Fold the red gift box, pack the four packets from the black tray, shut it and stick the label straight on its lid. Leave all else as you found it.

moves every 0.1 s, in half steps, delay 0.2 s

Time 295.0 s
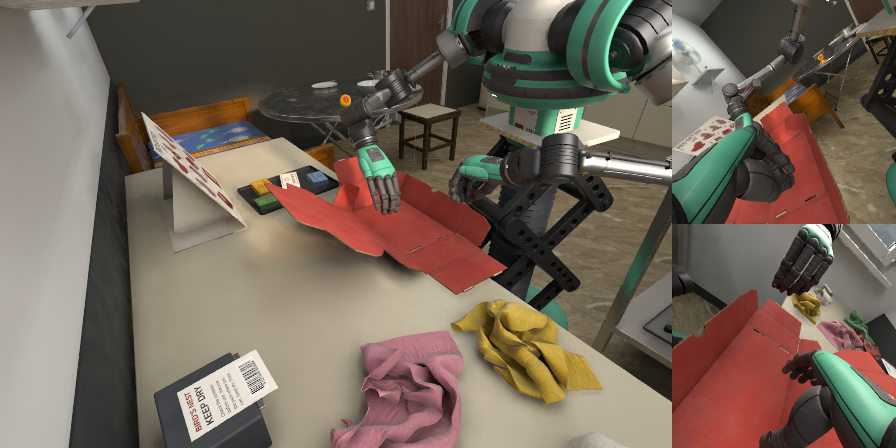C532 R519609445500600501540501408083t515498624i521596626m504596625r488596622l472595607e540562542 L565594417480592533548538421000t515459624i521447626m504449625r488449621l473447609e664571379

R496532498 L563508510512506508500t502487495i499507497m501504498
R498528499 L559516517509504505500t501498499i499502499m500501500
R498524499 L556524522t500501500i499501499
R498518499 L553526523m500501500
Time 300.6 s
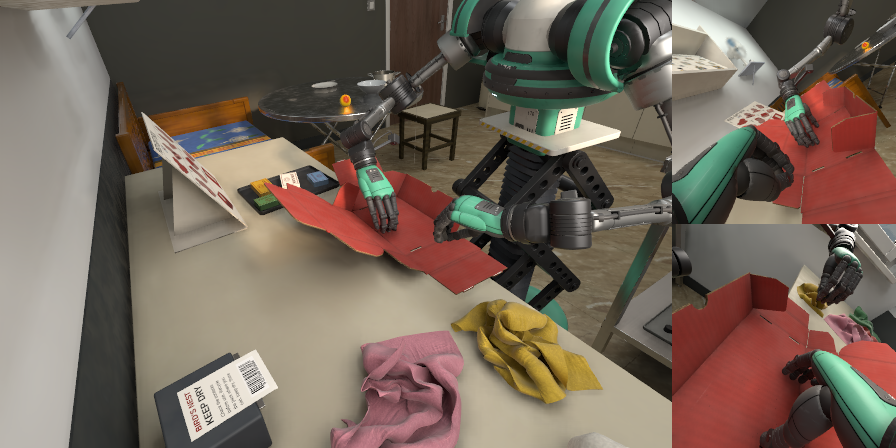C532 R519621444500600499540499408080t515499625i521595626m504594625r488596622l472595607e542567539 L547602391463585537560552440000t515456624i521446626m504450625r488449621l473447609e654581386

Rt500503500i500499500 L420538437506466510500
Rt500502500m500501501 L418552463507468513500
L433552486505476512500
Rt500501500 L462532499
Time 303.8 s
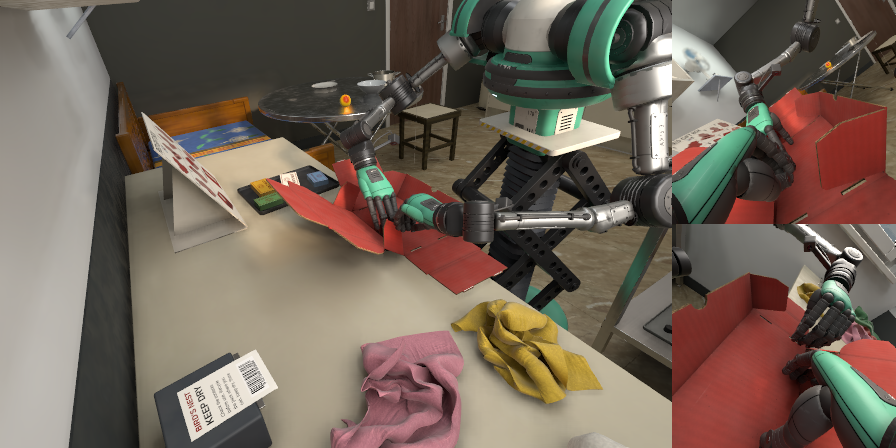C532 R519621444500600499540499408081t515499625i521595626m505594624r488596622l472595607e542567539 L536614421476587544541550424000t515456624i521446626m504450625r488450621l473447609e635587389

L507492499500498500500
L548470502500496500500
L573448497500494500500t500498499i500502499m500500499r500499501
L575436489500492500500t500502500i500499499m500496499r500495501l499496500
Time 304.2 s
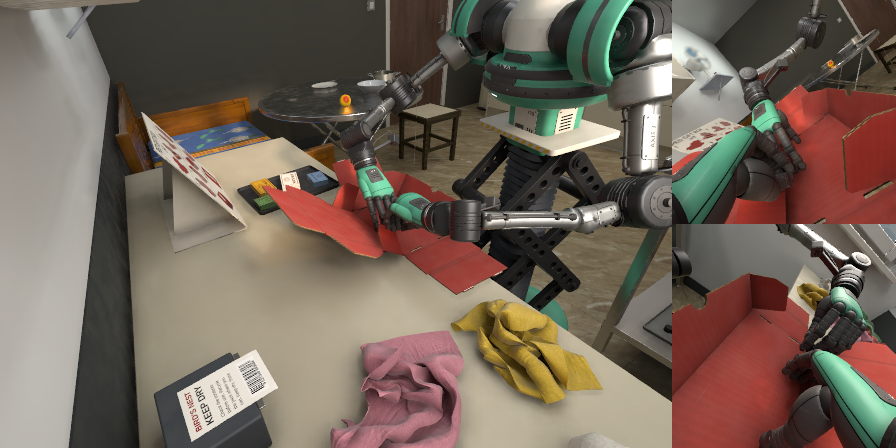C532 R519621444500600499540499408081t515499625i521595626m505594624r488596622l472595607e542567539 L531613421476587544542550424000t515456624i521446626m504450625r488450621l473447609e630587389

L570436473503486499500t500506501i500498500m500494500r500494500l500495500
L567448456504478500500t500513501i500492500m500493500r500490500l499490500
L570470446505470503500t500516501i500487501m500485501r500488500l499487500
L577498445505462503500t500516500i500485500m500487500r500485500l500488500e614480572
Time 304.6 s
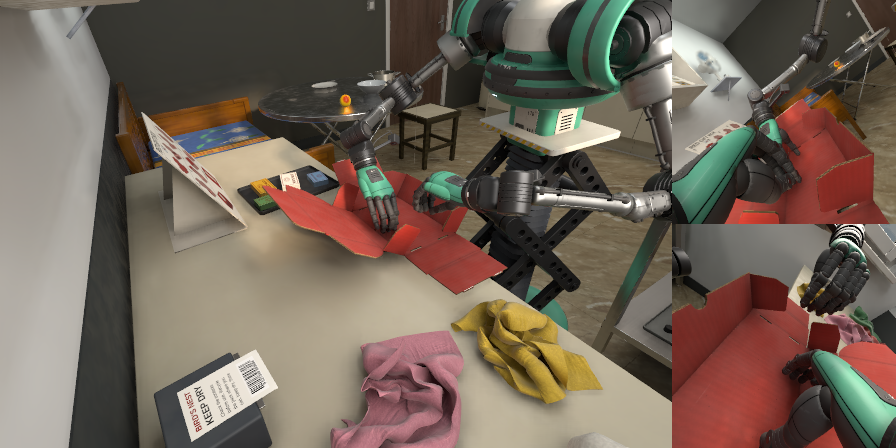C532 R519621444500600499540499408081t515499625i521595626m505594624r488596622l472595607e542567539 L545601418473587542546550427000t515458624i521445625m504447625r488446622l472444609e647584387

L583516444504456505500t500511500m500487500r500488500l500490500
L587524444504454505500l501493500
L585532447506456505500r500498500
L581546456508460511500e567458606
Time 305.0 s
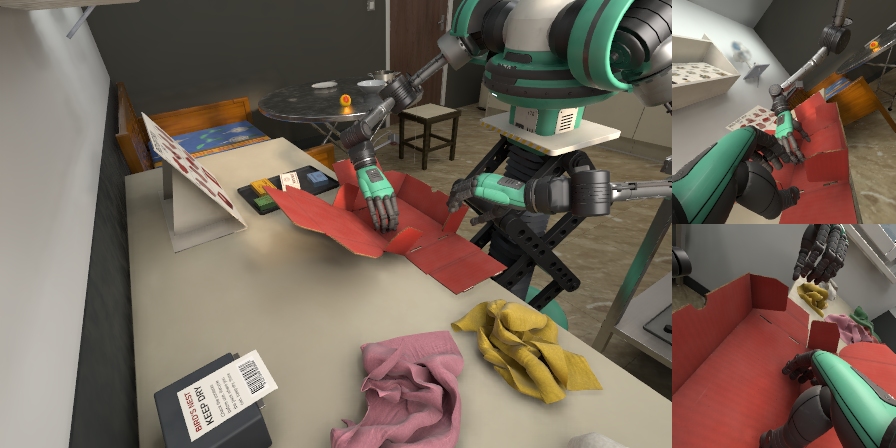C532 R519621444500600499540499408081t515499625i521595626m505594624r488596622l472595607e542567539 L561598407460584536562554443031t515477624i521429625m504431625r488429622l472429609e670579400

L573564468511466517500e547460587
L563586483513474522500e520480571
L543578495511484522500e496502556
L521546499505492512500e492508529
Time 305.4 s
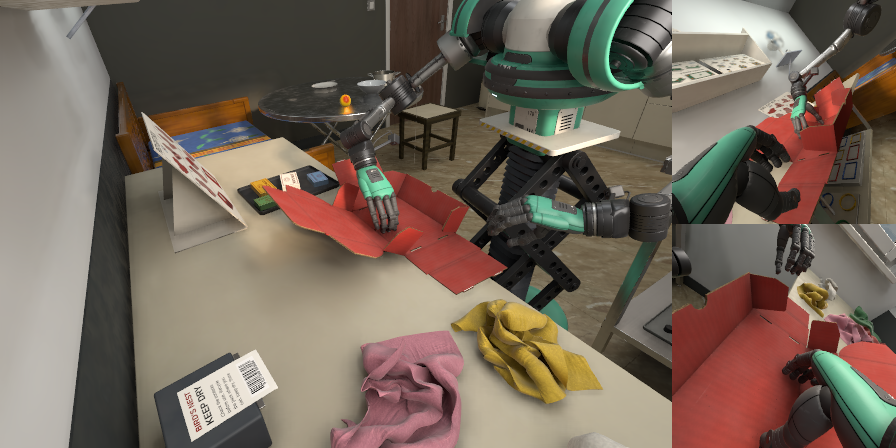C532 R519621444500600499540499408081t515499625i521595626m505594624r488596622l472595607e542567539 L579609398441577526570564468036t515479624i521428625m504427625r488427622l473425609e685571422

hold
hold
hold
hold
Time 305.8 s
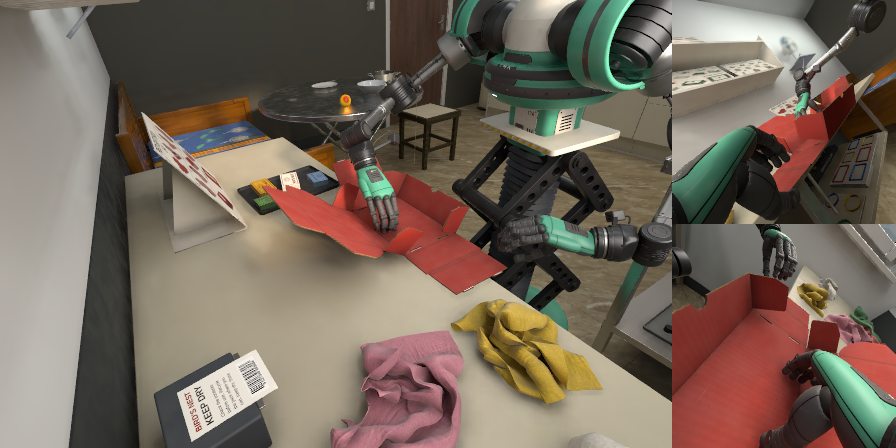C532 R519621444500600499540499408081t515499625i521595626m505594624r488596622l472595607e542567539 L583617398434571526566571474036t515479624i521428625m504427625r488427622l473425609e684572430

hold
L495502497
hold
hold
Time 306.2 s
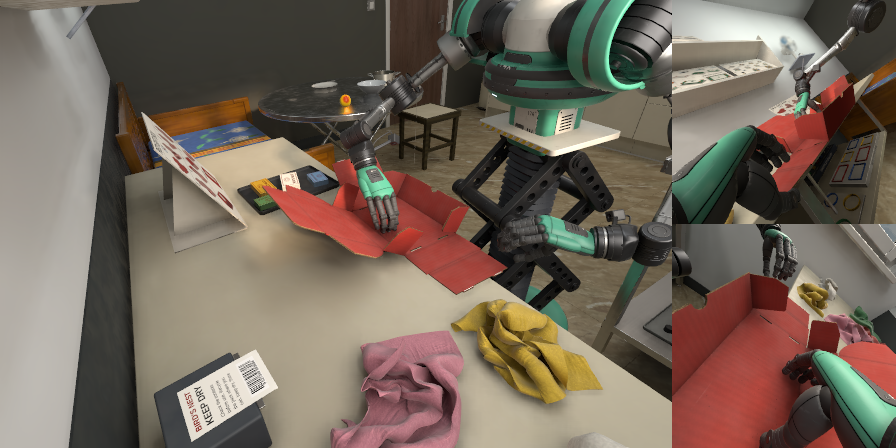C532 R519621444500600499540499408081t515499625i521595626m505594624r488596622l472595607e542567539 L583617398434571526566571474036t515479624i521428625m504427625r488427622l473425609e684572430

hold
L491520500e498502486
L482538500e496506469
L469538495e491510455
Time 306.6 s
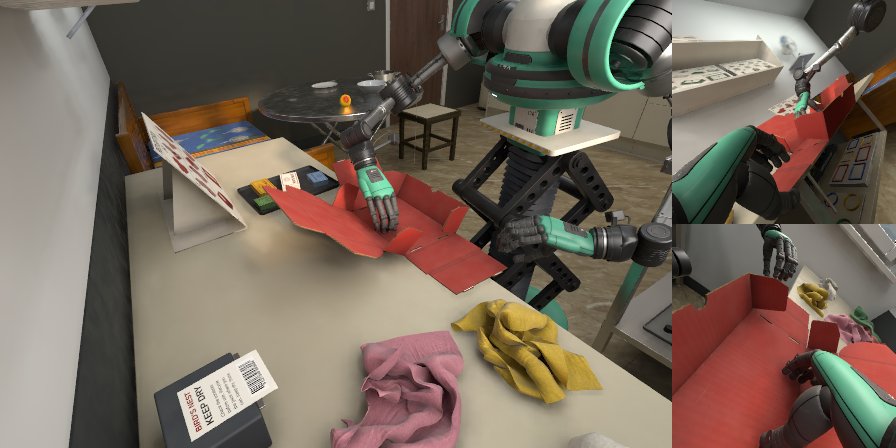C532 R519621444500600499540499408081t515499625i521595626m505594624r488596622l472595607e542567539 L583617398434571526566571474036t515479624i521428625m504427625r488427622l473425609e684572429

L459526492e489512452
L452512489e483514458
L452496489e481516468
L465456493500504500500e494504481
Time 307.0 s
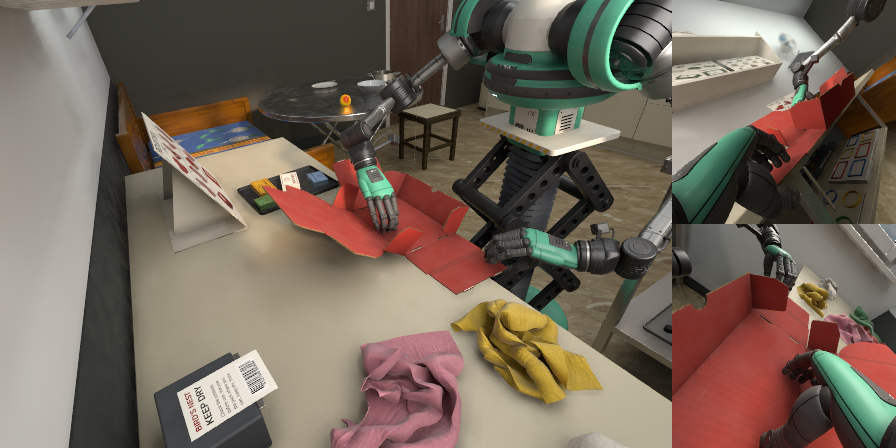C532 R519621444500600499540499408081t515499625i521595626m505594624r488596622l472595607e542567539 L576624397434571526566571474036t515479624i521428625m504427625r488427622l473425609e683574421

L481418502500508500500e511488483
L481400511500516500500e515480467
L473402522500522500500e508480446
L464410535500526500500
